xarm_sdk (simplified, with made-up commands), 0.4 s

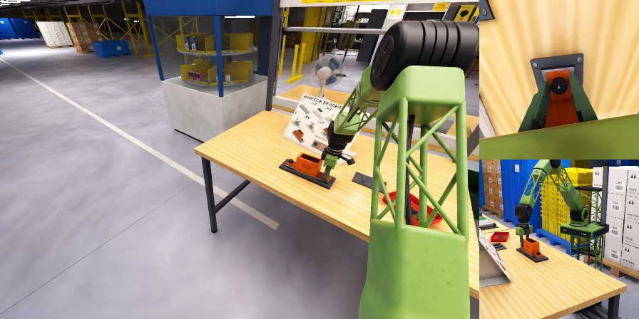R 871 98 34, 0 0 -100, -99 17 0, 35. Base. Camera 22 226 666, 76 29 -58, 35 -94 0
arm.set_servo_cartesian([871.0, 97.6, 34.2, -179.9, -0.1, -99.8])
arm.set_gripper_position(285)
base.move(0.0, 0.0, 0.0)

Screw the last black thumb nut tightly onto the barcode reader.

arm.set_servo_cartesian([871.3, 97.8, 33.8, -179.9, -0.1, -62.8])
base.move(0.0, -0.2, 0.0)
